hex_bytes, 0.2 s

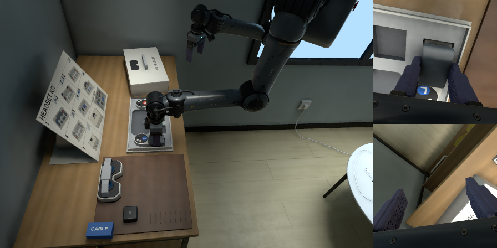R 98 682 1117, 0 100 0, -56 0 -83, 94. L -64 837 678, 0 100 0, 9 0 -100, 44. Base. Camera 882, 6 73 68, 100 -8 0

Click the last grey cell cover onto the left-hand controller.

8008008008008008000007FF7FF818800800800A24800800800
